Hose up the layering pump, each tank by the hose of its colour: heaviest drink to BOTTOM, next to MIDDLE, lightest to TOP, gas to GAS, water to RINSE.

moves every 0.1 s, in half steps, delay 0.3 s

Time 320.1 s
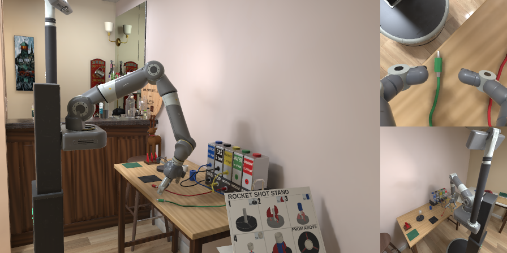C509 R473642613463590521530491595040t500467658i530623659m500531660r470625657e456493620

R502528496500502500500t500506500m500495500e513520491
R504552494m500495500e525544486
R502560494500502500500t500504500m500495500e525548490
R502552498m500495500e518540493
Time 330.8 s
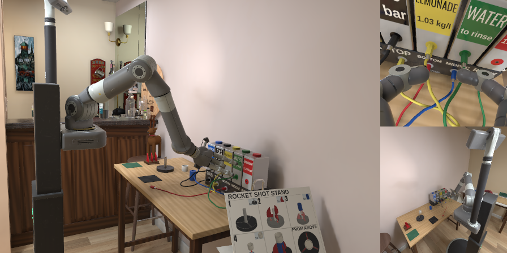C509 R538610627567554551568483429039t500467659i530615665m500530661r470618663e448487571

R397510541474448500500r500503497
R399516544474446500500
R399518544476444498500
R399522542478442499500
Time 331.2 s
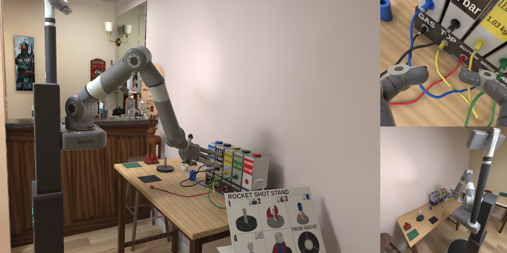C509 R515611636546566560589472463040t500467658i530625657m500531660r470624658e442478576

R401526542480442501500
R405532540480442503500
R407540540478442505500
R409548538477444509500
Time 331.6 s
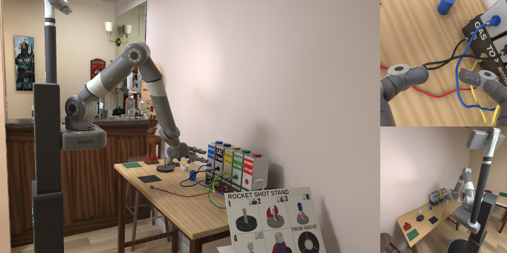C509 R492616645521575562594467508040t500467658i530625657m500531660r470625657e441474585

R411554538477446513500
R416564535475446512500
R424570533473448510500
R440568524479462509500
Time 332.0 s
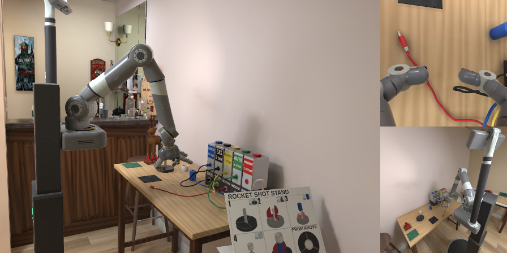C509 R474624652496584555585474546040t500467658i530625657m500531660r470625657e444474596

R463558516486476505500e520540559
R482534505492488501500e512524529
hold
R498500500
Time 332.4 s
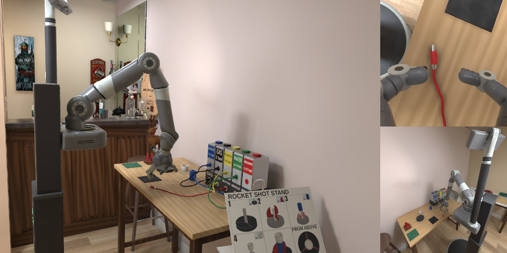C509 R459640658474590535565490575040t500467658i530625657m500531660r470625657e450484621

hold
R500506500t500504500m500495499
R496528500500498500500t500505500
R494552500m500495500
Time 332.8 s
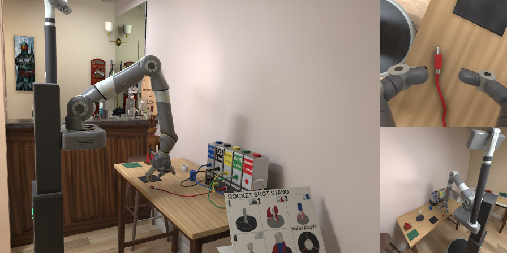C509 R458642658474591533564490576040t500467658i530625657m500531660r470625657e450484622

R496560500t500504500m500495500
R498552498m500495500
R498536498t500503500m500495500
R500520500t500503500m500495500
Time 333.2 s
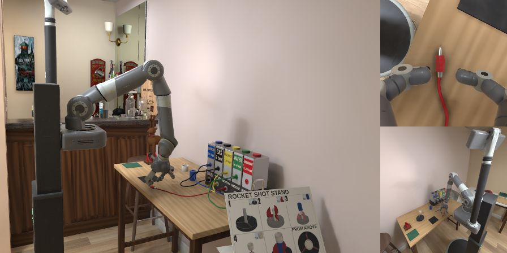C509 R457651658473590533563491577031t500472658i530625657m500526660r470625657e455493622

R500508500t500503500m500495500
Rt500503500m500495500
Rt500503500m500495500
Rt500503500m500495500
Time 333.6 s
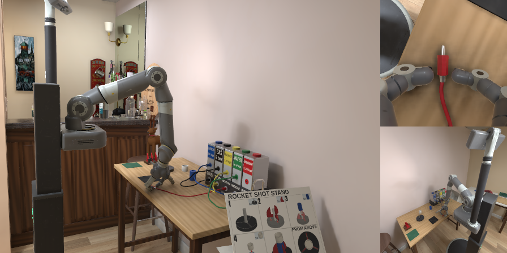C509 R457656657473591533563491577022t500475657i530625657m500520660r470625657e458497622

Rt500504501m500495500
Rm500495500
Rt500504501m500495500
Rt500502499i500499501m500495497r500499501
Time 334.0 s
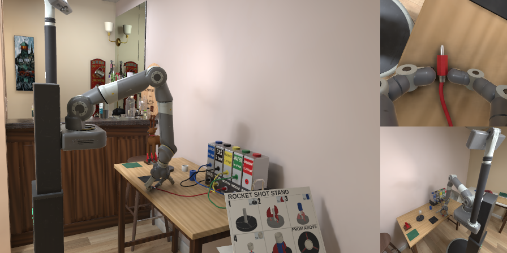C509 R457656657473591533563491577013t500478657i530625657m500514660r470625657e458497622

Rt500508495i500496503m500485490r500494505
Rt500515491i500493506m500476482r500493506
Rt500517490i500493506m500474481r500492506
Rt500518490i500492506m500473481r500492506
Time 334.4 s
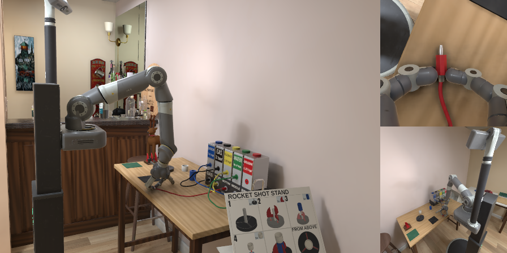C509 R457656657473591533563491577009t500480657i530624658m500512660r470623658e458497622

R500496500i500492506r500492506
R502474498506502504500i500492506r500492506e495484484
R506446496511506511500i500492505m500472481r500492505e490468469
R519414491519514517500i500492505r500492505e484456441
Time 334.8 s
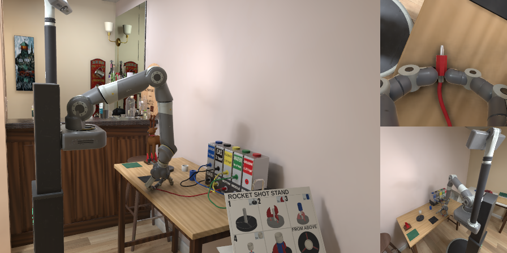C509 R457656657474591533563490577008t500480657i530616665m500512659r470617663e458497622

R527392490529524522500i500493504r500492505
R535388486537532522500t500518489i500493504m500472480r500492505
R541394483541538521500i500494503r500492505
R548408473541546517500e482490377
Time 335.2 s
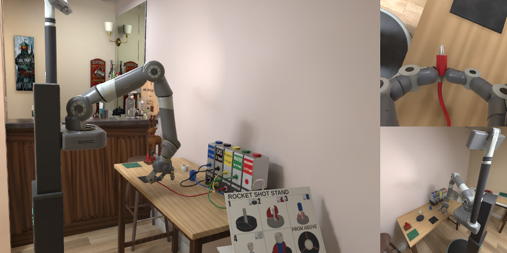C509 R460639657468582548572488568008t500480658i530605671m500512660r470606671e454488610

R556422464537554512500i500496502e476496374
R563440452532560506500i500496502r500499500
R566454446524562502500
R568464440518564501500
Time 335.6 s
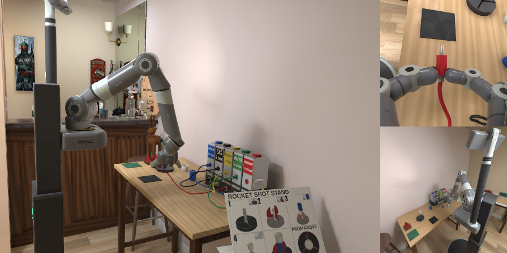C509 R471618652482561577592483535008t500480658i530599674m500512660r470598675e450483585

R572472437514564499500i500498501r500498501
R573480433510564499500
R573488431506564498500
R568492434502562498500
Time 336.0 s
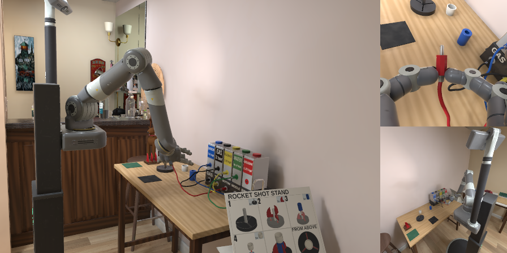C509 R487609640520550584597481487008t500480658i530596676m500512660r470598675e442481568

R566496434500560500500
R566498434500558500500
R566500436500554500500
R570502436500554502500
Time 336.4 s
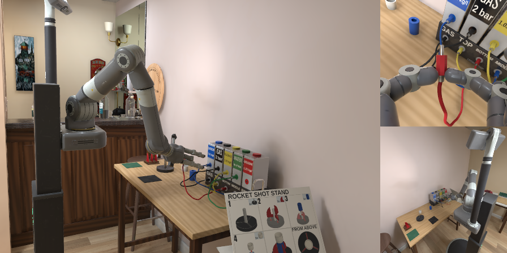C509 R504607624556548567581482445008t500480658i530595676m500512660r470596676e436480560

R578502439498554504500e520498531
R588506438498552506500e527498544
R598512440497548508500e533506548
R608520449499536512500e535518540
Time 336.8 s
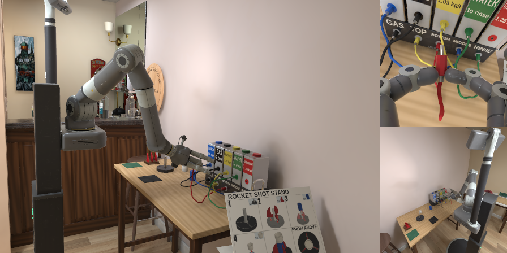C509 R520607610577549540554483417008t500480658i530595676m500512660r470596676e438480562

R613526463499520516500e538530529
R607534483499500520500e536544506
R598542502499486522500
R586546510494484524500
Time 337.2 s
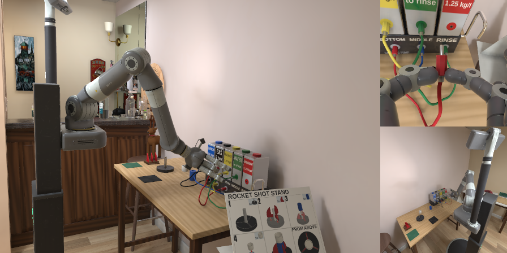C509 R544611599580557520533487406008t500480658i530595676m500512660r470596676e445485569

R573546511492486526500
R555542510490492523500
R540534507491496519500
R519518509
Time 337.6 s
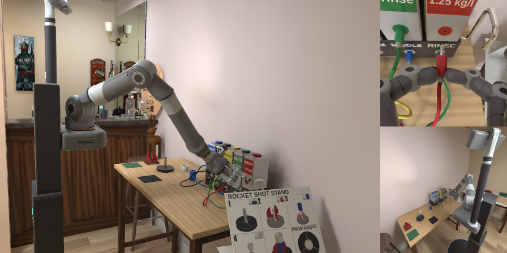C509 R563621601566570526545491411008t500480658i530595676m500512660r470596676e452501563

R506506506498500502500
hold
hold
R514500507493502508500
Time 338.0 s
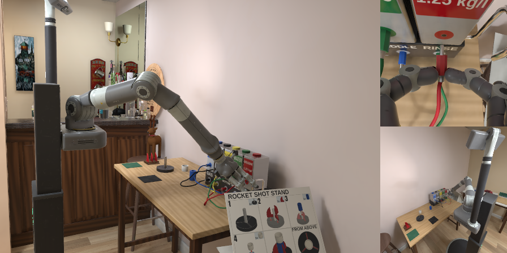C509 R568626602559577524547492412008t500480658i530598675m500512660r470596676e455508564

R523500512491506513500
R523498516493504510500
R515498513496502504500
R507494508498502502500
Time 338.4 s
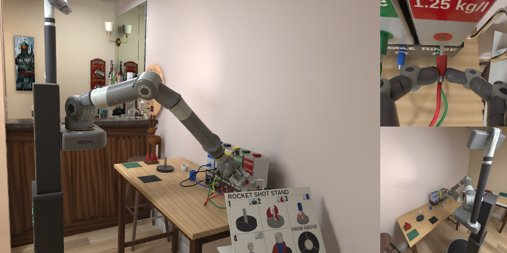C509 R570626602557580521545491411008t500480658i530598675m500512660r470596676e457508567

R505490508498502504500
R507486508496502504500
R509484509498502500500
R511486509503500492500
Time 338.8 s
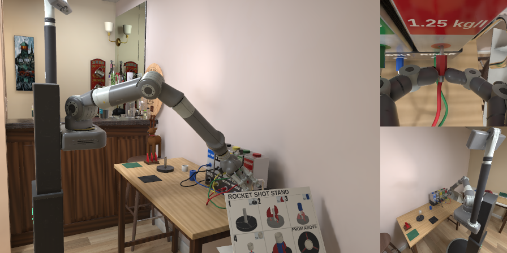C509 R572626603554583517542491410008t500480658i530601674m500512660r470596676e459507574

R512492507507498482500
R510498505512496477500
R506498502514496471500
R502498500514496469500
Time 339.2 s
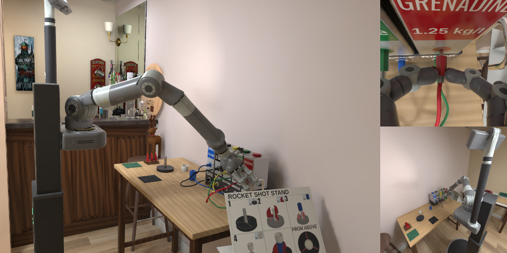C509 R572624604558580518541491409008t500480658i530599674m500512660r470596676e459506574

R502500498514496469500
R502500500516496471500e489534453
R502498500516496473500
R502498500514496475500
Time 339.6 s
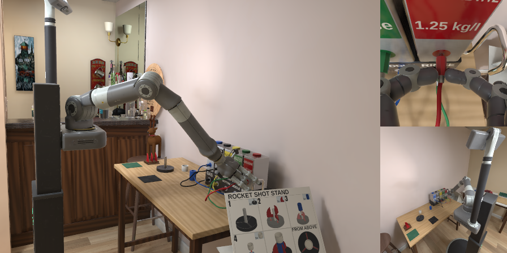C509 R573624604572563528542491410008t500480658i530598675m500512660r470596676e457510566

R502498500512498475500
R502498500509498485500
R502498500504500494500
hold
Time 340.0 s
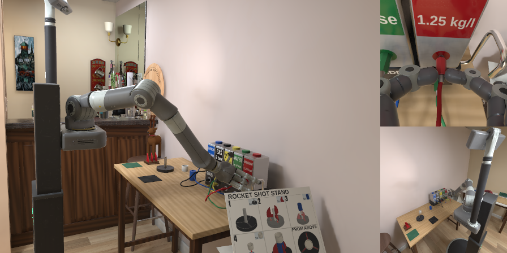C509 R573624604582545535543493410008t500480658i530596676m500512660r470596676e455519556

hold
R504500502
R508500503
R514498507
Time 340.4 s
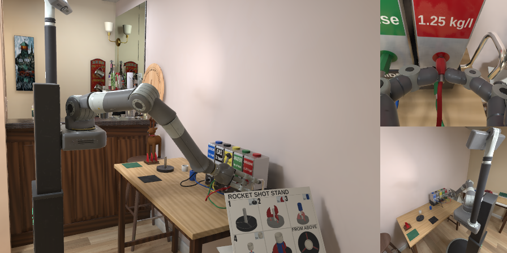C509 R573624604583543536543493410008t500480658i530596676m500512660r470596676e454521555

R517498509
R517498513
R517498513
R517498513
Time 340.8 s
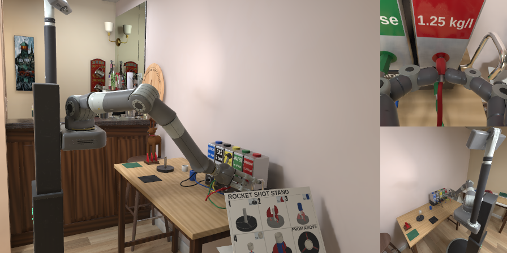C509 R574624605583543536543494410008t500480657i530596676m500512660r470596676e454521555

R515500513
hold
hold
R503498508t500509495i500499500m500484491
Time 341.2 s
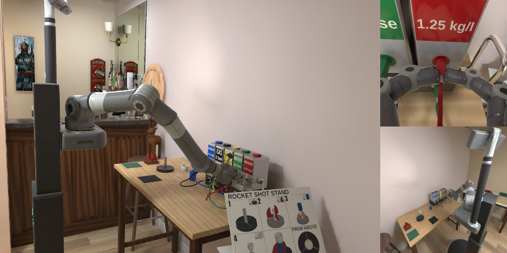C509 R575624605583543536542493410008t500480657i530597676m500512660r470596676e455522556

R498498504t500499500i500500501m500499500
R496500504500498500500t500498500i500500501m500501500
R494496502t500497500i500499500m500503500
R486480497t500495500i500498500m500503500
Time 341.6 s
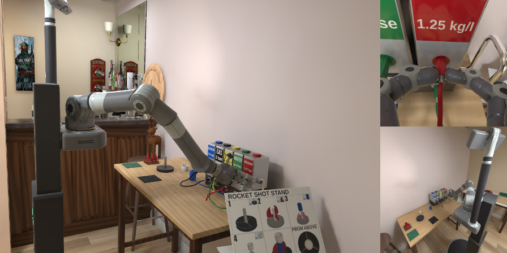C509 R575624605583542536542493410008t500480657i530597676m500512660r470596676e455522556

R474460492t500492500i500506496m500510499r500508496
R456434491498500502500t500486501i500517490m500517499r500517490
R440418498496498506500t500491502i500520488m500514500r500521487
R427420509495494508500t500494501i500516489m500509500r500520486
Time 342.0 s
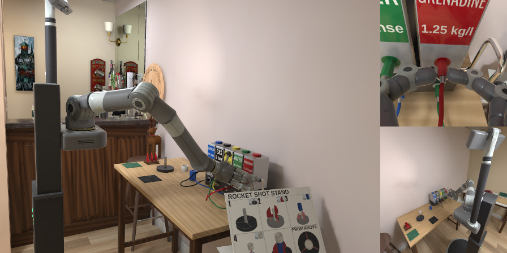C509 R572619605583542537543493410017t500476657i530597675m500516660r470597676e453516554

R416430523495492510500i500513490r500514490
R412440528493492514500i500509493r500508493
R410446534493490514500i500506495r500504496e446404529
R407448538493490512500i500503497r500502498e444410532
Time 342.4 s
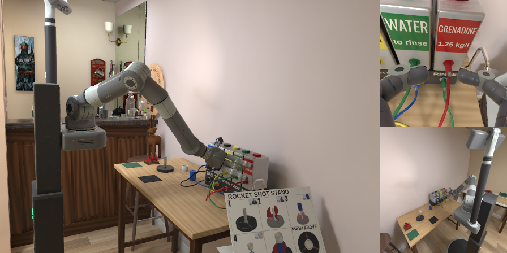C509 R556602606580547537546492411040t500467658i530618663m500530660r470620661e442494554

R407452536493492512500r500505496e440416532
R422462529493494512500i500504497r500505496e446434527
R443474520495496510500r500504496e459454519
R469488512i500505496e477478509
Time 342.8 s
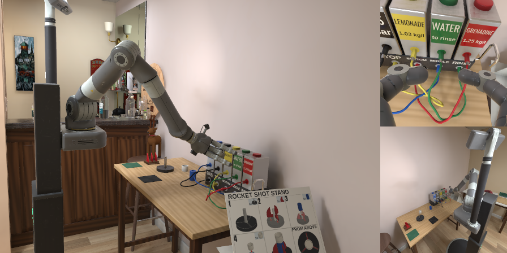C509 R536590613573556539551492415040t500467658i530621660m500530660r470621660e430473561

Ri500501499
R500502502r500504496
Ri500499501r500503497
Ri500502498m500501500r500505495
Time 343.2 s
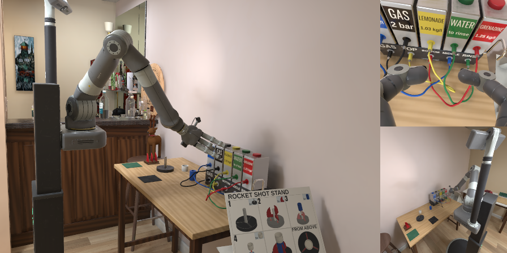C509 R528586616571559538553492416040t500467658i530626656m500530660r470621660e424467564

Rt500489506i500502498m500511506r500504496
Rt500461513i500499500m500540514r500502498
Rt500435507i500501498m500570507r500499499
R500500498t500427494i500498499m500575494r500502496
Rt500443485i500502496m500552486
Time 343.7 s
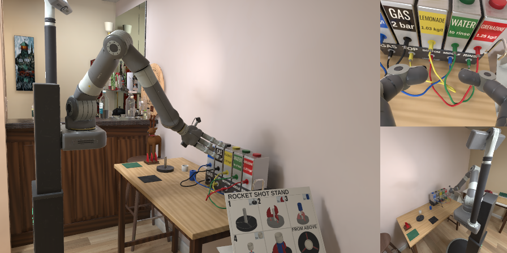C509 R528586616570560539553492416050t500463661i530623659m500536663r470621660e424467564

Rm500525489r500504496
Rt500485491i500499499m500509495r500504495
Rr500504495
Rr500504495
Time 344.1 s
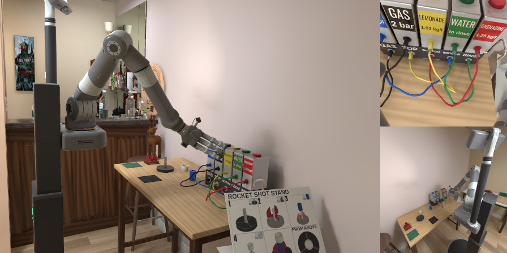C509 R528586616570560539553492416152t500390662i530620660m500613663r470618663e424467564

hold
R498502502498494502500r500504495
R498506502496488506500r500504495
R498510500495482510500i500502499r500504495
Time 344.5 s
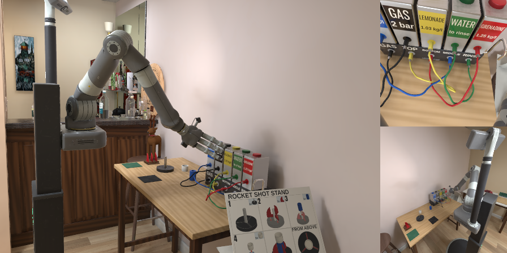C509 R528586616570560539553492416152t500380656i530617661m500619660r470617664e424467564

R498514502493476512500r500505494
R500512498491476509500r500504495
R502508494493480508500r500506494
R500508498491478509500r500506494e490612405
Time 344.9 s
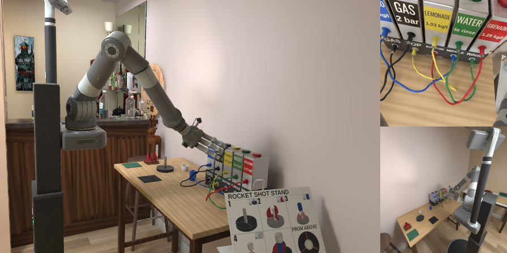C509 R527588617563565544562492422152t500380655i530618660m500619660r470616665e423475551

R500512500489472511500r500506494e504604436
R498518502487466513500e518588463
R498524504485462513500r500505494e531566488
R496526504481458513500r500504495e543544511
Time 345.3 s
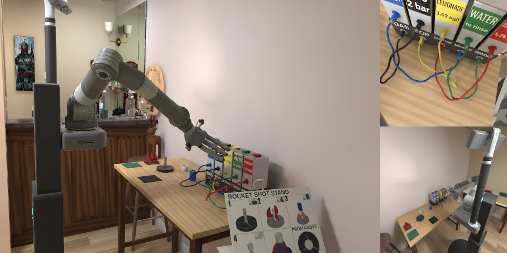C509 R527591616550572549576491435152t500380655i530619660m500619660r470616664e422498531

R496528506477454515500r500505494e554526530
R498530506471448512500r500504495e563512546
R498536506469446510500r500506494
R497538508468444506500r500506494
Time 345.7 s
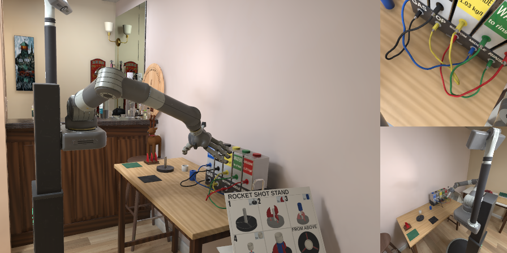C509 R526596617527582551592493462152t500380656i530619660m500619660r470616665e430509531

R498542506466442502500r500506494
R498546506464442500500
R499554508464444496500r500505494e551496571
R503558510468452492500r500504495e542504561
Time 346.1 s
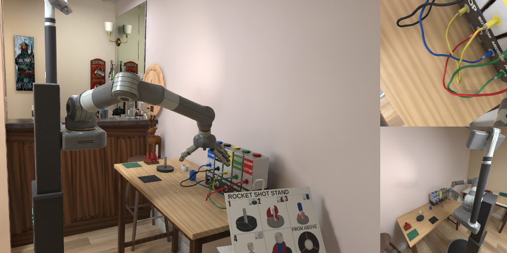C509 R525604618503593537600494505152t500380656i530619660m500619660r470616664e444509545

R505560510476464492500r500505494e533510548
R505546508486478495500r500504495
Rr500506494
R500502500498500498500r500504495
